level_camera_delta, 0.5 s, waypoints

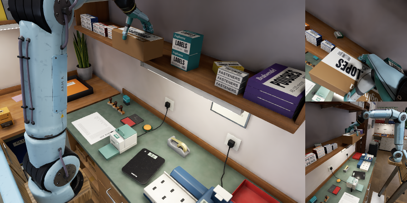R -67 266 971, -7 99 13, 72 -4 69, 96, tips 15 -16 120, 21 113 120, 4 111 124, -12 112 119, -28 106 101. Camera 1837, 2 54 84, 100 -4 0

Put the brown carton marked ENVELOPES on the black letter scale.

R475583406499497500500t499520504i500488504m501488501r500495502l500500500
